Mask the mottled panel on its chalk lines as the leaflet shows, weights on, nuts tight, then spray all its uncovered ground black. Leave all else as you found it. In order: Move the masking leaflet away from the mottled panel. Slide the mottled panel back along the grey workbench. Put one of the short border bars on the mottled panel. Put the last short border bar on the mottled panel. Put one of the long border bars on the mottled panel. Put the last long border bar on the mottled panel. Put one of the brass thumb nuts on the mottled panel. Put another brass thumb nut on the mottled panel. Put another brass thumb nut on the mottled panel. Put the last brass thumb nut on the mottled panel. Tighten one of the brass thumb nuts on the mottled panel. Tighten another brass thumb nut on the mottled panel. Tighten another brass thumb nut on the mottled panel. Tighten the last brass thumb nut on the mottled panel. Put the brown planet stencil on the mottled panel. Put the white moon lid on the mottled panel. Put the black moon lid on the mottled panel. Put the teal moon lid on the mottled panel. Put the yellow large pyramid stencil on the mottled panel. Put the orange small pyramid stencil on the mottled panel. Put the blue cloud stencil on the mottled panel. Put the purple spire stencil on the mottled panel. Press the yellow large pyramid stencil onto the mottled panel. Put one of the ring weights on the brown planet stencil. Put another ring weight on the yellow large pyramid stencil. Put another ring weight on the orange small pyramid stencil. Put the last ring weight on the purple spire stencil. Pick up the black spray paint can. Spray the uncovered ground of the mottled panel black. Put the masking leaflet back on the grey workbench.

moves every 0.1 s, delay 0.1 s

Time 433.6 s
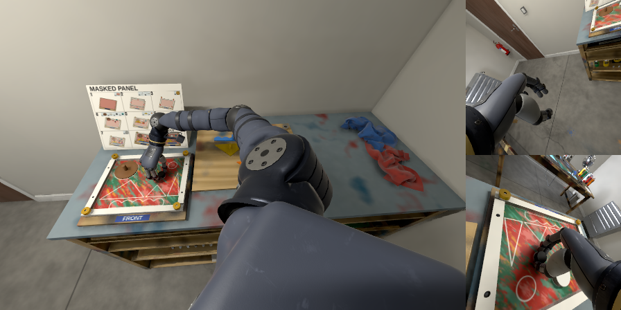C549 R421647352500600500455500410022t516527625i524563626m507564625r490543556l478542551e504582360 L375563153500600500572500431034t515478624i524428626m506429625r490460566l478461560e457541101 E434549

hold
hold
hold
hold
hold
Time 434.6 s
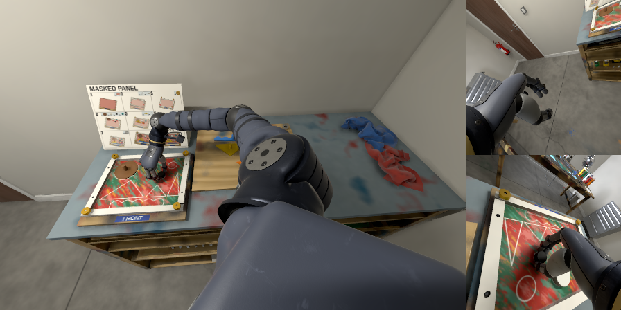C549 R421647352500600500455500410021t516527624i524563626m507564625r490543556l478542551e504582360 L375563153500600500572500431034t515478624i524428626m506429625r490460566l478461560e457541101 E434549

hold
hold
hold
hold
Rt501508498i499495499m500497499
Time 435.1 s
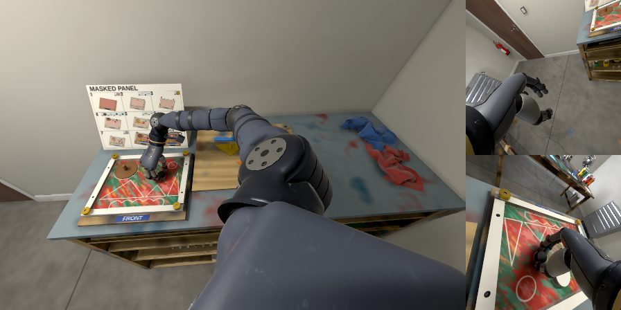C549 R421647352500600500455500410021t516527624i524563626m507564625r490543556l478542551e504582360 L375563153500600500572500431034t515478624i524428626m506429625r490460566l478461560e457541101 E434549

Rt500502500i500499500m500499500
Rt500499500i500501500m500501500
Rt500498500i500502500m500503500
Rt500497500i500504500m500504500
Rt500495500i500507500m500505500r500500501l500500501
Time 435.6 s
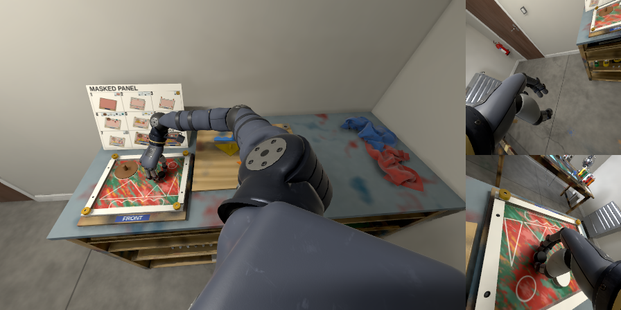C549 R421647352500600500455500410025t515525625i524564626m507565625r490543556l478542551e504582360 L375563153500600500572500431034t515478624i524428626m506429625r490460566l478461560e457541101 E434549

Rt500494500i500509500m500507500r500500503l500498504
Rt500497500r500499504l500499503
Rr500498507l501498505
Ri500501499r500499504l501500503
Rm499500500r500501503l500500503
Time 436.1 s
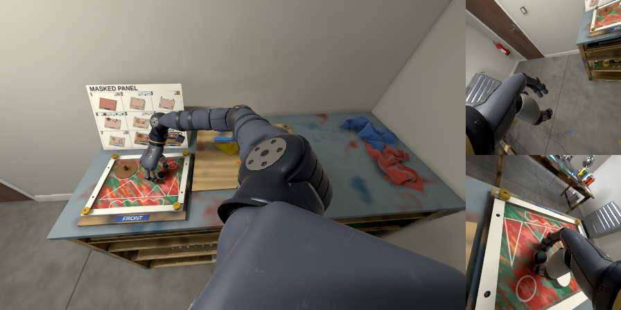C549 R421647352500600500455500410039t515519625i524574626m507573625r490541560l478540555e504582360 L375563153500600500572500431034t515478624i524428626m506429625r490460566l478461560e457541101 E434549

Rr500500502l500500502
R500496500r500499503
R500485500
R503472501t500495500i500505500m500506500l501500501
R510459505t500493500i500507500m500507500
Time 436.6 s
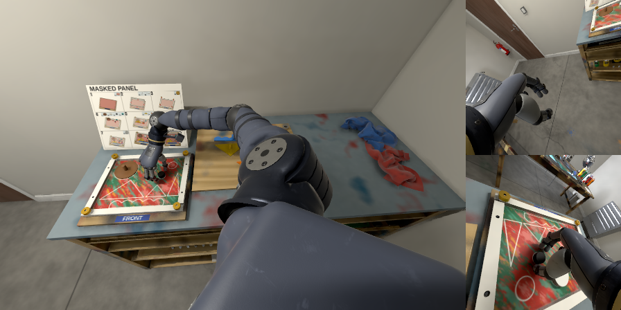C549 R421644352500600500456500410039t515520625i524574625m506574625r490540565l478540558e504581361 L375563153500600500572500431034t515478624i524428626m506429625r490460566l478461560e457541101 E434549

R520453510500502500500
R534457517499504500500
R545465522499504499500
R551471524499504499500
R553475524500505500500
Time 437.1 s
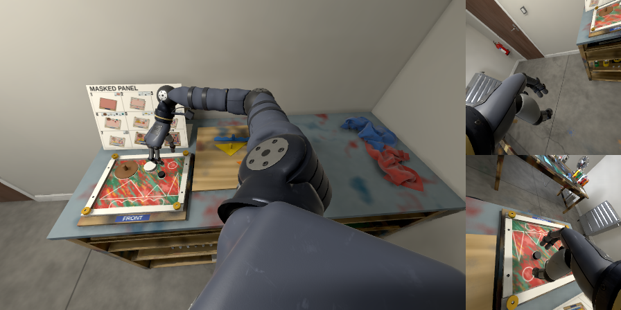C549 R435622359500600500452500413053t515513625i524581625m506581625r490540566l479540559e520570365 L375563153500600500572500431034t515478624i524428626m506429625r490460566l478461560e457541101 E434549

R554479523500505500500
R556482521499505499500
R558485518499505499500
R559488514500506500500e542456482
R561490511500506500500e540458477
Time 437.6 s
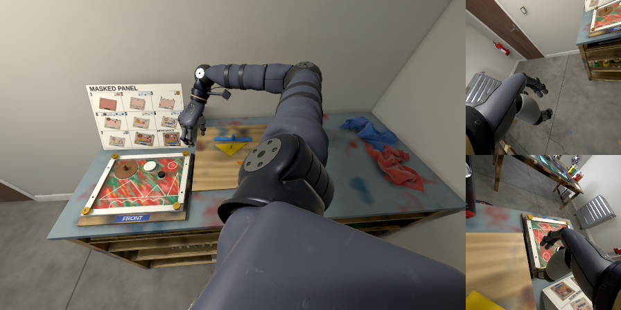C549 R466611371500600500443500418053t515513625i524581625m506581625r490540566l479540559e546550362 L375563153500600500572500431034t515478624i524428626m506429625r490460566l478461560e457541101 E434549

R562493508500506500500e536463474
R563496505499506499500
R563499502499506499500
R562501499500505500500
R562504496500505500500
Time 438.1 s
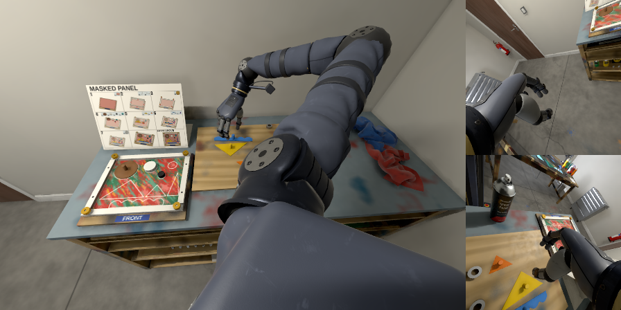C549 R500607376500600500434500425053t515513625i524581625m506581625r490540566l479540559e566529347 L375562153500600500572500431034t515478624i524428626m506429625r490460566l478461560e457541101 E434549

R562506493499506499500
R562508490499506499500e524495471
R560512487500506499500e524500470
R559516484500505499500
R557518480500505499500
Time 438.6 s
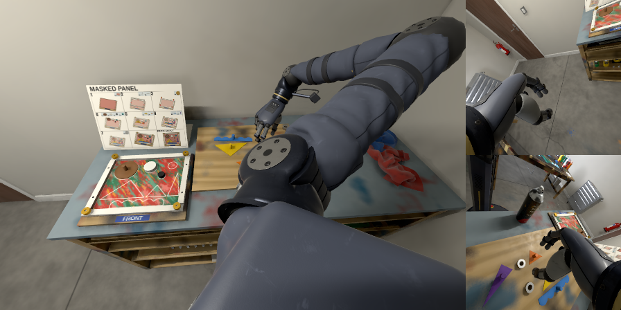C549 R534612371500600500426500433053t515513625i524581625m506581625r490540566l479540559e580524331 L375563153500600500572500431034t515478624i524428626m506429625r490460566l478461560e457541101 E434549

R554520478500505500500
R553523476500505500500
R550527476499504499500e511508482
R545530478499504499500e509511488
R536531483500503499500e508516492
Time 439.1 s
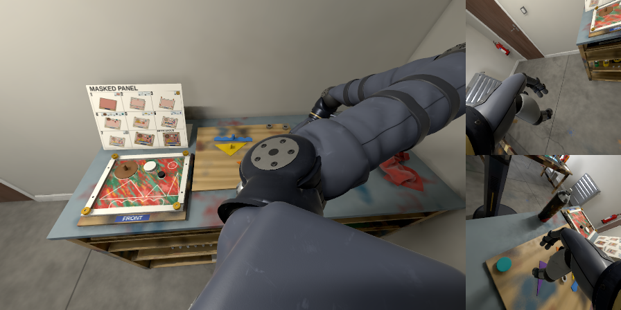C549 R564624359500600500420500440053t515513625i524581625m506581625r490540566l479540559e588527317 L375563153500600500572500431034t515478624i524428626m506429625r490460566l478461560e457541101 E434549

R523528490500502499500e505515497
R511521495
R503510499
R500503500
hold
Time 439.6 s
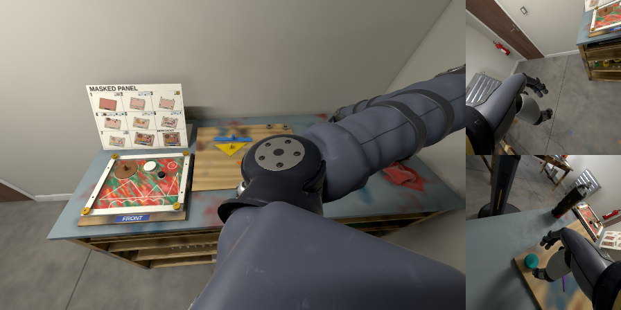C549 R575636354500600500418500443053t515513625i524581625m506581625r490540566l479540559e591535315 L375563153500600500572500431034t515478624i524428626m506429625r490460566l478461560e457541101 E434549

hold
hold
hold
hold
R500509500
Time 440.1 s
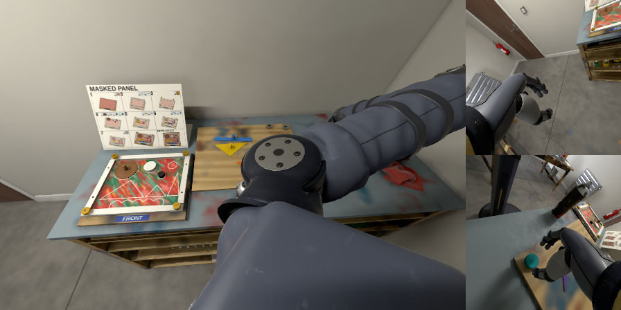C549 R575636354501600500418500443053t515513625i524581625m506581625r490540566l479540559e591535315 L375563153500600500572500431034t515478624i524428626m506429625r490460566l478461560e457541101 E434549

R500518499501500501500
R500521500
R501520500t500502500
R500517500t500507499i500497500m500498499
R500513500t500502500m500498500
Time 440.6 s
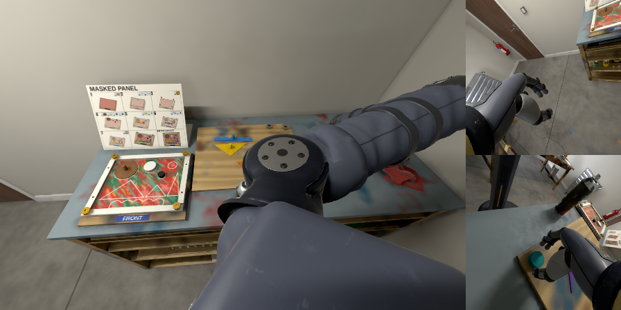C549 R575645354500600500418500443053t515513625i524581625m506581625r490540566l479540559e591541317 L375563153500600500572500431034t515478624i524428626m506429625r490460566l478461560e457541101 E434549

R500506500t500504500m500498500
Rt500498500
R500500500
Rt500503500i500496500m500496500
R500500500i500495500m500495500
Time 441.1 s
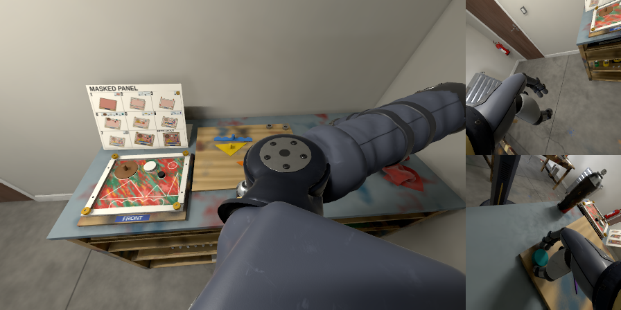C549 R575648354500600500418500442047t515516624i524578625m506578625r490540566l479540559e592544318 L375563153500600500572500431034t515478624i524428626m506429625r490460566l478461560e457541101 E434549

Rt500505500m500495500
Rt500504500i500496500m500495500
Rt500504500i500496500m500495500
Rt500499500i500496500m501500500
Rt500502500i499500500m500499500
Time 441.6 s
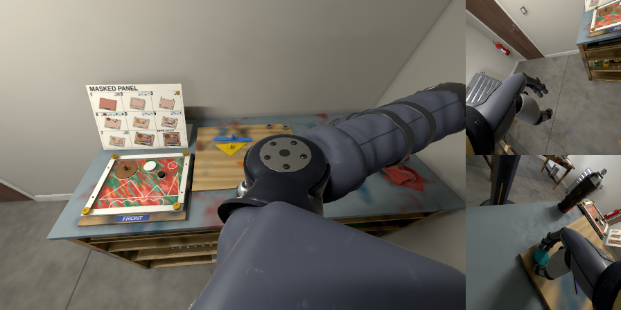C549 R575648354500600500418500442036t515520625i524572625m506572625r490540566l479540559e592544318 L375563153500600500572500431034t515478624i524428626m506429625r490460566l478461560e457541101 E434549

Rt500507499i499499500m500498499r500500499
Rt501511498i499498500m500496499r500500497l500500497
Rt500508499
Ri500496499m500495499r500500497
Rt500507499i500495499r500500497l500500498
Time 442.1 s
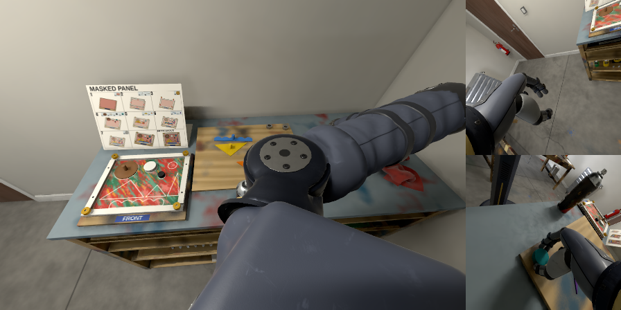C549 R575648354500600500418500443035t515522624i523572626m506572625r490540563l479540557e591544318 L375563153500600500572500431034t515478624i524428626m506429625r490460566l478461560e457541101 E434549

Ri500496499l500501498
Rt500509499r500500497l501501498
Rt500509498r500500497l500501498
Rl500501498
Rr499501498l500500498
